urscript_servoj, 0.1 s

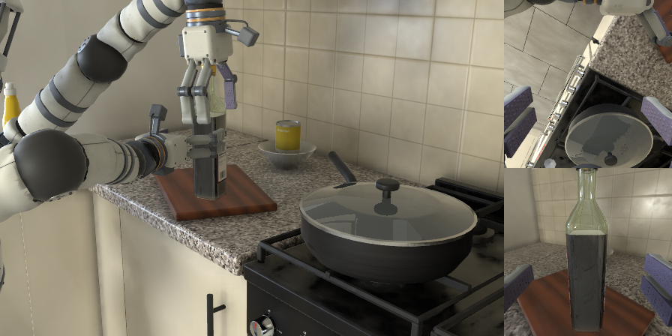R joints 132 -2 75 98 -14 28 131, 384 297 169, 33 94 0, 94 -33 0, 120. L joints 154 1 66 31 -48 -115 -167, 460 99 253, 9 -2 -100, 29 96 1, 120. Torso joints 406. Camera 614 -857 449, -9 95 -28, 100 10 1
servoj([2.3033, -0.0418, 1.3049, 1.7082, -0.2371, 0.4942, 2.2846]) # right
rq_move(1) # right
servoj([2.6889, 0.0242, 1.1563, 0.5354, -0.8453, -2.0046, -2.9065]) # left
rq_move(0) # left
set_torso([0.406])

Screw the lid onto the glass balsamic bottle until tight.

servoj([2.3367, 0.0613, 1.2939, 1.8515, -0.2438, 0.5243, 2.2954]) # right
servoj([2.6870, 0.0244, 1.1556, 0.5363, -0.8459, -2.0042, -2.9069]) # left
